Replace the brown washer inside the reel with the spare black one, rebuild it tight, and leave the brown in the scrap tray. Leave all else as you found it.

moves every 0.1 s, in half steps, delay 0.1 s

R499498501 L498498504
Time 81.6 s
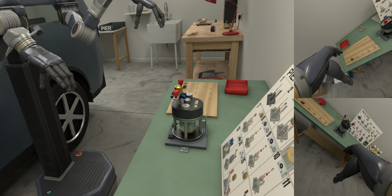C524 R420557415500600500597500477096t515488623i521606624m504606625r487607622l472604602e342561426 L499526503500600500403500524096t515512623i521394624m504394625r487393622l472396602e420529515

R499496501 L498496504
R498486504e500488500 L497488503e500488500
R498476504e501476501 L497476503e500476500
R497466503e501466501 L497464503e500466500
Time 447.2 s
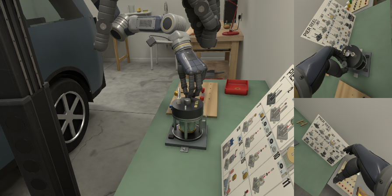C524 R500509312500600500600500492096t515488623i521606624m504606625r487607622l472604602e421513310 L528572414500600500457500590018t516471624i524438625m506439625r490457556l478458551e468525496

L499498501500404500500t501502500i500497500m500497500
L497498500501400499500t501503500i500496500m500497500
L497500503501398499500e483516445
L497502503501398499500t499501500i500498500m500496500r500501502l500501501
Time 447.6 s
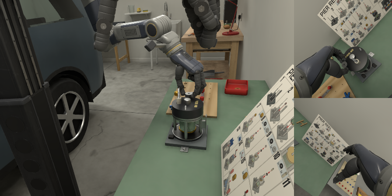C524 R500509312500600500600500492096t515488623i521606624m504606625r487607622l472604602e421513310 L528572414499600500411499546024t516474625i524435625m506436625r490457556l478458551e453534483

L498502504501398499500i500499500l501503503
L501500504501394499500r500502506l501503504
L501496501501390499500i500499500r500501504l501501505e595470438
L499494499500390500500l500500504
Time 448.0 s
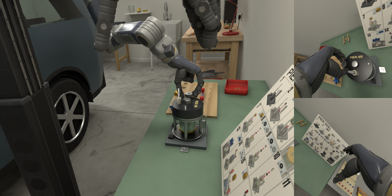C524 R500509312500600500600500492096t515488623i521606624m504606625r487607622l472604602e421513310 L528573414500600500404500471028t515475625i524433625m506432625r490459559l479460553e464532475

L496496498500412500500r500500502l500500502
L494498500501454501500r500500502l500500502
Lr500500502
Lr500500502l500500502
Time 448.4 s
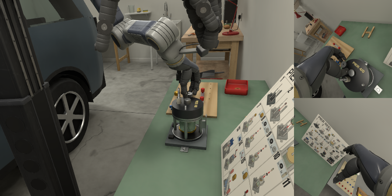C524 R500509312500600500600500492096t515488623i521606624m504606625r487607622l472604602e421513310 L528572414500600500439500421028t515475625i524432625m506432625r490459563l478461557e476527462

Lr500500502
Lr500500502
Lt500496500i500502500m500503500l501500501
Lt500494500i500504500m500505500
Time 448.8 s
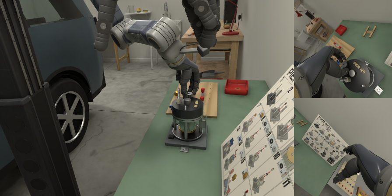C524 R500509313500600500600500492096t515488623i521606624m504606625r487607622l472604602e421513310 L528572414500600500439500421028t515475625i524432625m506432625r490459565l478461559e476527462

L499498501m500505500
Lt500495500i500504500m500505500
Lt500501500i500504501m500501500
Li500504500m500500499
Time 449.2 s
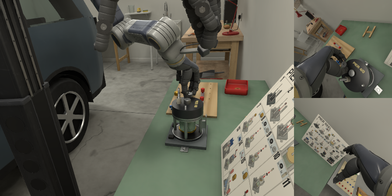C524 R500509312500600500600500492096t515488623i521606624m504606625r487607622l472604602e421513310 L528572414500600500439500421019t515471625i524437625m506436626r490459566l479461560e476527462

Lt500500499i500505500
Lt500496499i500502499m500502499
Lt500491498i499504499m500505499r500500499l500500499
Lt500491498r500500497l500500497
L497498503499504499500t500491498i499504499
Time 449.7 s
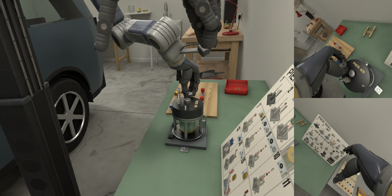C524 R500509312500600500600500492096t515488623i521606624m504606625r487607622l472604602e421513310 L528572414500600500439500421018t515470624i524439626m507437625r490459565l479461559e476527462

L497498503499542499500t501490497i499505498m500505498r500500497l501500497
L498500504500584500500t501489497r500500497l501499498e457524566
L498500504500606500500l501499498
L497500503500610500500t500488497m499505498r500500497l500500498
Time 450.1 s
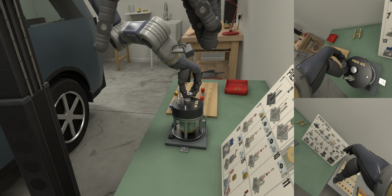C524 R500509312500600500600500492096t515488623i521606624m504606625r487607622l472604602e421513310 L528572414499600500412499452017t516470624i524440625m507438625r490459561l479460556e471530469

L497500503500606500500t499487496i499506498l500500498e416518547
L497498503499600499500t499486496i499507498m499506498r500499497l500500498
L499498501499598499500t498486496i499508498m500507498l500499498e467500538
L500498503499598499500r499499498l500499498e520484560
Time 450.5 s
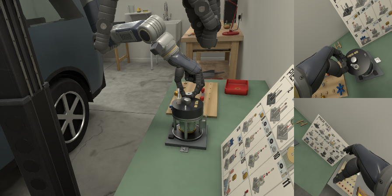C524 R500509312500600500600500492096t515488623i521606624m504606625r487607622l472604602e421513310 L528572414499600501407499537016t516469624i524440625m506438625r490459558l479460553e453534482

L500498503499598499500t499487496i499506498r499499498
L498500504500598500500t500485496l500499499
L501500504500588500500r500499499l500499499
L501498504499552501500r500499499
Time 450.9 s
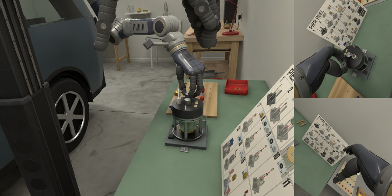C524 R500509312500600500600500492096t515488623i521606624m504606625r487607622l472604602e421513310 L528572414501600501447500585016t516470624i524440625m506438625r490458556l478458551e463528494

L500498503499518501500
hold
hold
L501498501500496500500t498490497i499505499m500505498
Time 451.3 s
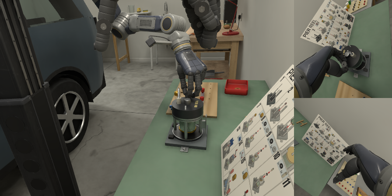C524 R500509312500600500600500492096t515488623i521606624m504606625r487607622l472604602e421513310 L528572414500600500461500592016t517470625i524440625m506438625r490457556l478458551e470523498

L500498503500488500500t500497499i500501499m500501499
L500500503500456500500t500501500i500499500m500499500
L500500503500420500500t500502500i500498500m500498500
L499498501500402500500t500503500i500496500m500497500
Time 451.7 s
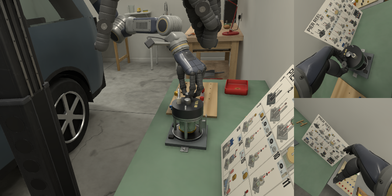C524 R500509312500600500600500492096t515488623i521606624m504606625r487607622l472604602e421513310 L528572414500600500441500580019t516471625i525438625m506437625r490457556l478458551e466526496

L499498501500396500500t500504500i500495500m500496500r500500501
L497500500500396500500t500504500i499495500m500496500r500501502l500501501e485516441
L497502503503400500500t499501500r500502506l501502505
L500502503503398500500r500501504l500502504
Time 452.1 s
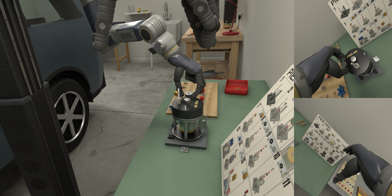C524 R500509312500600500600500492096t515488623i521606624m504606625r487607622l472604602e421513310 L528572414499600500401499517028t516476625i524433625m506432625r490458557l478459552e454534482

L501500501501394499500r500501506l501502506
L500496500500390497500r500501505e591472434
L497496500501390499500l501500504
L496496498500416500500r500500502l500500502
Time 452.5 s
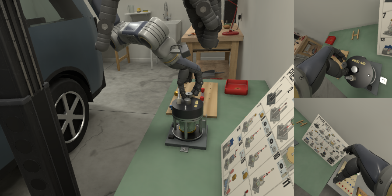C524 R501509312500600500600500492096t515488623i521606624m504606625r487607622l472604602e421513310 L529572415500600500426500433029t515475625i524432625m506432625r490460565l479461559e473529466

L493496498500460500500r500500501
hold
hold
L498500504499500501500
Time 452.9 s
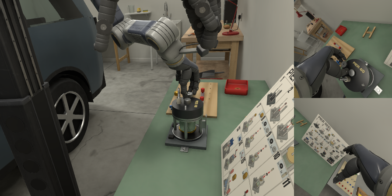C524 R500509312500600500600500492096t515488623i521606624m504606625r487607622l472604602e421513310 L528572414501600500439501421029t515475625i524432625m506432625r490460566l478461560e476527462

hold
hold
Lt500494500i500505500m500505500
L499498501
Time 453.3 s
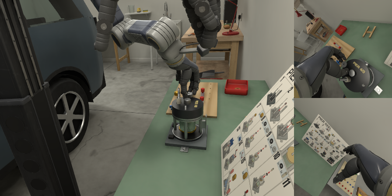C524 R500509312500600500600500492096t515488623i521606624m504606625r487607622l472604602e421513310 L528572414500600500439500421028t515475625i524432625m506432625r490460566l478461560e476527462

Lt500494500i500505500m500505500
Lt500499500i500505500m500505500
Lt500497499i500501499m500502499
Lt500491497i499503499m500503498r500499499l501500499
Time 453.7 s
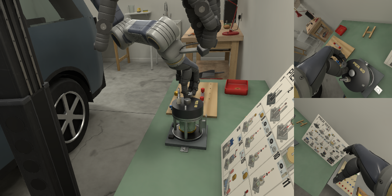C524 R500509312500600500600500492096t515488623i521606624m504606625r487607622l472604602e421513310 L528572414500600500439500421020t515472625i524437626m506437626r490460566l478461560e476527462

L499500501t501485495i499505498m500505497r500500497l501500497
Lt501484495i499507498m500506497
L500498503500524500500r500500497l501500497
L501498504500568500500r500500497l501500497e469518555
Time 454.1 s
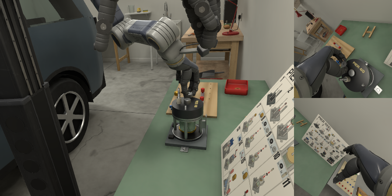C524 R500509312500600500600500492096t515488623i521606624m504606625r487607622l472604602e421513310 L528572414500600500437500422017t515469624i524437625m507437625r490460563l479461557e476527462

L500500506500600500500
L498500504500610500500t502485496r500500497l500500498
L498500504499608499500m499505499l500500498e415522558
L499500501499606499500t500485496r500499497
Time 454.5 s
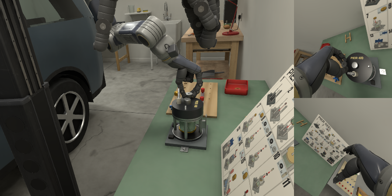C524 R500509312500600500600500492096t515488623i521606624m504606625r487607622l472604602e421513310 L528572414499600500401499483017t517469624i524438625m506438624r490460560l479461554e464532475

L500498500499602499500
L500498500499600499500l500499499e491494543
L501498501499602499500
L500500503499602499500t499485495r499499499l500499499
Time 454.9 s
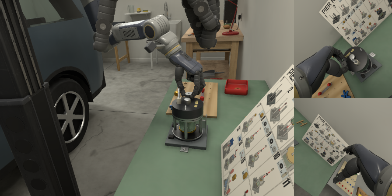C524 R500509312500600500600500492096t515488623i521606624m504606625r487607622l472604602e421513310 L528572414500600501417499556016t517469624i524438625m505438625r491459558l479460552e454533484

L500500503497596500500
L501498501499562501500
L500498500499524501500t498486496m501504498r500499499l500499499
L500498500
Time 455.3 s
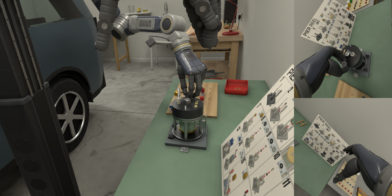C524 R501509313500600500600500492096t515488623i521606624m504606625r487607622l472604602e421513310 L528572414500600501460499592016t517469624i524438625m505438625r490459557l479460552e469524497

hold
Lt497489497i499505499m500504499r500499500
L500498500500498500500t499496499i499502500m500502500
L500498500500492500500t501500500i500499500m500499500r500501500
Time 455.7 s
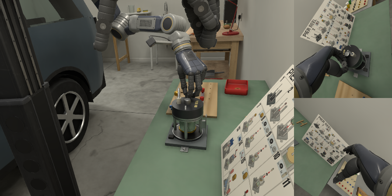C524 R500509312500600500600500492096t515488623i521606624m504606625r487607622l472604602e421513310 L528572414500600500460500592017t516469624i524438625m506438625r490458556l478459551e470524497

L499500501500460500500t501502500i500498500m500498500r500501500
L499500501500422500500t500502500i500496500m500496500
L497498500500402500500t500503500i500496500m500496500
L497498500500396500500i500497500
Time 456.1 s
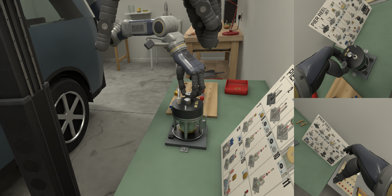C524 R500509313500600500600500492096t515488623i521606624m504606625r487607622l472604602e421513310 L529572414500600500422500563024t517473625i524434625m506434625r490458556l478459551e457532488

L497500500500396500500e480516442
L497502503501398499500t499501500m500499500r500500503l501502502
L501502504501396499500m500499500r500501504l500502505
L501500504501392499500t498500500i500499500m500499500r500501508l500501504
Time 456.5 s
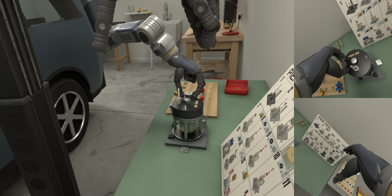C524 R500509312500600500600500492096t515488623i521606624m504606625r487607622l472604602e421513310 L528572414499600500400499501027t517475625i524433625m506433625r490459558l479460552e455534480

L499496501501390499500l500500503e594472437
L497496500500390500500
L496496498500412500500r500500502l500500502
L496496498501454501500
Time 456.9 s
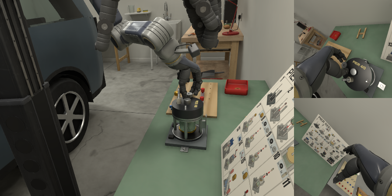C524 R501509312500600500600500492096t515488623i521606624m504606625r487607622l472604602e421513310 L529572414500600500430500428028t515475625i524432625m506432625r490460565l478461556e473529467

L496498501l500500502
Li499500500
Ll501500502
hold
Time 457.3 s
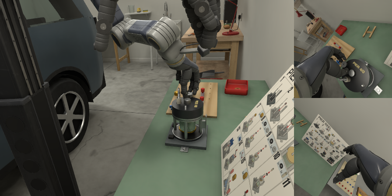C524 R500509312500600500600500492096t515488623i521606624m504606625r487607622l472604602e421513310 L528572414500600500439500421028t515475625i524432625m506432625r490460566l478461558e476527462

Lt500495500i500503500m500503500
L499500501t500494500i500505500m500505500
Lt500494500i500505500
Li500505500m500505500
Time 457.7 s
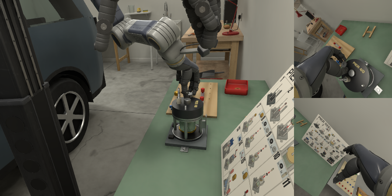C524 R500509312500600500600500492096t515488623i521606624m504606625r487607622l472604602e421513310 L528572414500600500439500421021t515471625i523435625m506435625r490460566l479461559e476527462

L498498504t500499499i500505500m501500500
Li500503500
Lt500491498i500502499m500503499
Lt501485496i499503498m499506498r500500497l500500498
L499500501499504499500t501488498m499504499
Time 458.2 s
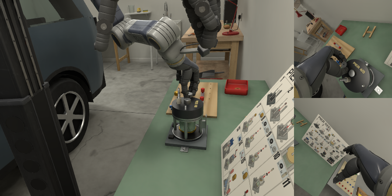C524 R500509312500600500600500492096t515488623i521606624m504606625r487607622l472604602e421513310 L528572414500600500439500421019t515471625i524438626m507436625r490460566l479461559e476527462

L498500504499542499500t501488497i499504499m500505498r500500497l501500497
L500500506500584500500m500505498r500500497e457524569
L500500506500606500500t500486496i500505499m500505498l501499498
L498500504500610500500t499485495m500505498r500500497l500500498
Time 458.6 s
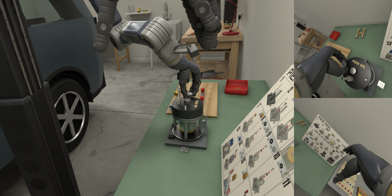C524 R500509312500600500600500492096t515488623i521606624m504606625r487607622l472604602e421513310 L528572414500600500418500443017t516470625i523438625m506437625r490460562l479461556e471530469

L498500504500606500500t499483495i499506498m500506498r500500497l500500498e414520548
L500500503499600499500l500500498
L500498503499598499500r500499497l500499498e460502533
L501498501500600497500l500499498
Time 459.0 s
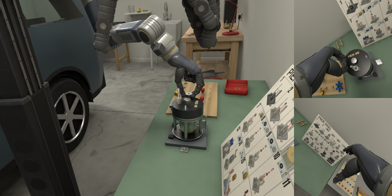C524 R500509312500600500600500492096t515488623i521606624m504606625r487607622l472604602e421513310 L528572414499600500402499519016t516469625i524438625m507437625r490460559l479460554e454534480

L503500503499602499500e553470571
L500500503497602500500
L501500504497588500500r499499499l500499499
L503498503499550499500
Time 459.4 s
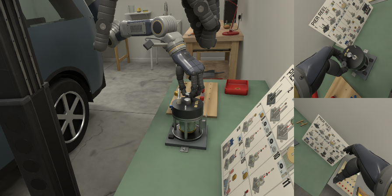C524 R500509313500600500600500492096t515488623i521606624m504606625r487607622l472604602e421513310 L528572414500600501448499585016t516469625i524439625m507437625r491459557l479459552e467526496

L501498501500516500500
Lt498484495r500498499
hold
Lt499489497i499504499m500504498r500499500
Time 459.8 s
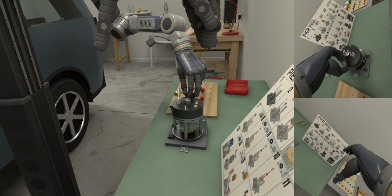C524 R500509312500600500600500492096t515488623i521606624m504606625r487607622l472604602e421513310 L528572414500600501460499592016t516469625i524439625m507437625r490458556l478458551e469524497

L501498501499498499500t500498500i500501500m500501500r500501500
L501500501500484500500t501501500i500499500m500499500
L501500501500448500500t500502500i500498500m500498500r500501500
L500500503500416500500t500503500i500496500m500496500
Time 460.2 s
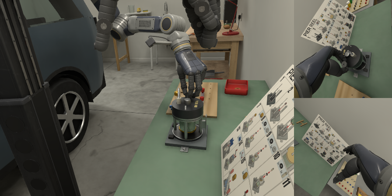C524 R500509312500600500600500492096t515488623i521606624m504606625r487607622l472604602e421513310 L528572414500600500456500590019t516471625i524438625m507437626r490458556l478458551e468525496

L499498501499402499500t500505500i500495500m500495500r500501501l500500501
L497498500500398500500t500504499i500495500m500497500r500501502l500502504
L496500501500398500500t499501499i500498500r500501506l500501503e495512450
L497502503501400499500i500499500r500501504l501502505
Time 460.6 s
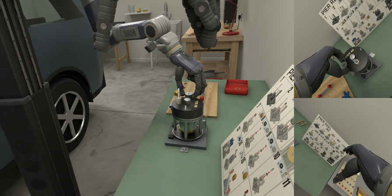C524 R500509312500600500600500492096t515488623i521606624m504606625r487607622l472604602e421513310 L528572414499600500409499542028t516476625i524433625m507432625r490459557l478459552e453534483

L501500504501398499500l500500503
L503498503500394500500r500499504l500500503
L500498500500390500500r500499504l500500502
L497496500501390499500e583464419
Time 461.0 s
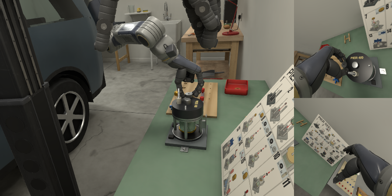C524 R500509312500600500600500492096t515488623i521606624m504606625r487607622l472604602e422513310 L529573415500600499406499467029t515475624i524432625m507432625r490460562l478460557e465532474

L496496498501418499500r500500502l501500501
L496496498500462500500r500501501l501500501
Lr500501501
Ll500501501
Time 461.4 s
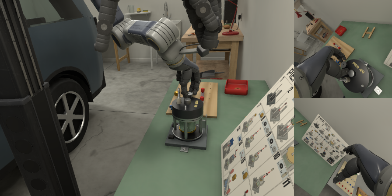C524 R500509312500600500600500492096t515488623i521606624m504606625r487607622l472604602e421513310 L529572414501600500439501421029t515475624i524432625m507432625r490459565l479460559e476527462

hold
hold
Lt500495500i500505500m500505500
hold
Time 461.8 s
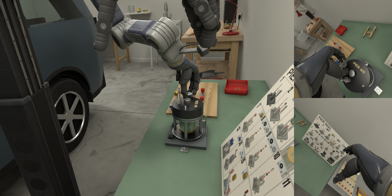C524 R500509313500600500600500492096t515488623i521606624m504606625r487607622l472604602e421513310 L528572414500600500439500420029t515475624i524432625m507432625r490460566l479461560e476527462

Lt500495500i500505500m500505500
Lt500501500i500505500
Lt500501500i500505500m500501500
Lt500498499i500501499m499502499
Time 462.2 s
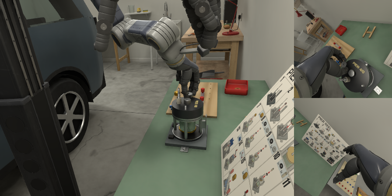C524 R500509312500600500600500492096t515488623i521606624m504606625r487607622l472604602e421513310 L528572414500600500439500421020t515472625i524437626m507436626r490460566l479461560e476527462

Lt500491498i499503498m499504498r500500499l500500499
Lt501488497i499504498m499506497r500500497l501500497
L497498503500510500500m500505498
L498498504500550500500t501491498i499505499r500500497l501499497
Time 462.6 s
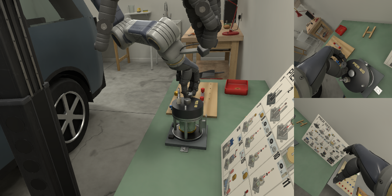C524 R500509312500600500600500492096t515488623i521606624m504606625r487607622l472604602e421513310 L528572414500600500439500421018t515471624i524438625m506437625r490460565l479461558e476527462

L498500504500590500500r500500497l501499497
L498500504500608500500t500490498e428528576
L498500504500610500500t500488497i499505499m500505499r500500497l500500498
L497500503500604500500t499487496i499506498m500505498r500500497l500500498
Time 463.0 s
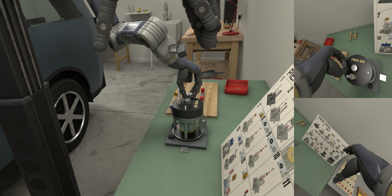C524 R500509312500600500600500492096t515488623i521606624m504606625r487607622l472604602e421513310 L528572414499600500406499465017t516471624i524438625m506438625r491460561l479460555e466532474

L499500501500598500500t498487496i499507498l500500498e436510531
L500500503499598499500r499499498l500499498e479496543
L500498503499600499500m500506498
L500500503499600499500r500499499e567462580
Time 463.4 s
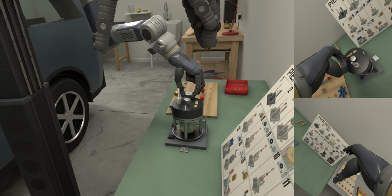C524 R500509312500600500600500492096t515488623i521606624m504606625r487607622l472604602e421513310 L528572414499600500408499540017t516470624i524439625m506438625r490460558l479460552e453534483

L498500504500598500500
L498500504499582501500t498486496i499505498m500505498r500499499l500499499
L500498503499544501500
L500498503500514500500
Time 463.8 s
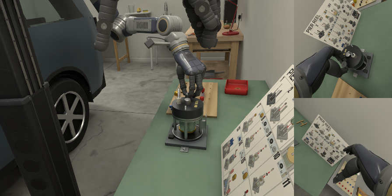C524 R500509312500600500600500492096t515488623i521606624m504606625r487607622l472604602e421513310 L528572414500600500455500589016t516470624i524439625m506439625r490459557l479459551e469524498

Lr499499499
hold
Lt499492498i499503499m500503499r500499500
L501498501500496500500t500499500i500501500m500501500r501500500
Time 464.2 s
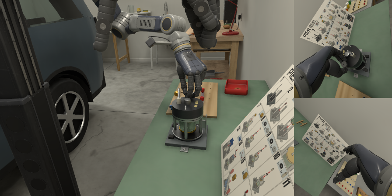C524 R500509312500600500600500492096t515488623i521606624m504606625r487607622l472604602e421513310 L528572414501600500461500592017t516470624i524439625m506438625r490458556l478458551e470523499

L500500503501480501500t500501500i500499500m500499500
L500500503501444501500t500502500i500498500m500497500r500501500
L500500503500412500500t500503500i500496500m500496500
L497498500499400499500
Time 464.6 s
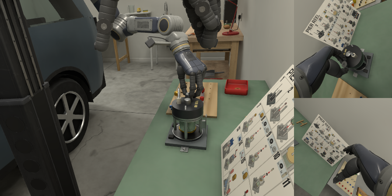C524 R500509312500600500600500492096t515488623i521606624m504606625r487607622l472604602e421513310 L529572414500600501443499582021t516472624i524437625m506437625r491458556l478458551e466526496

L497498500500396500500t500502500
L496500501501396501500t500501500i500498500m500498500r500501502l500501502e496512445
L497502503503398500500m500498500r500501506l500501503
L501502504501396499500t499500500i499498500l501503504
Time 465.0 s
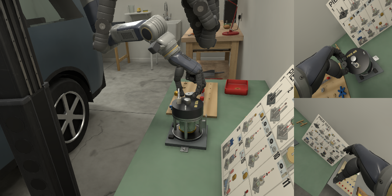C524 R500509312500600500600500492096t515488623i521606624m504606625r487607622l472604602e421513310 L528572414499600500402499521026t516475624i524434625m506433625r490459557l478459551e454534481

L500500503501392499500l501501505
L499496501501390499500r500500502l500500503e590470429
L496496498501394499500r500500502l500500503
L496496498501428499500r500500502
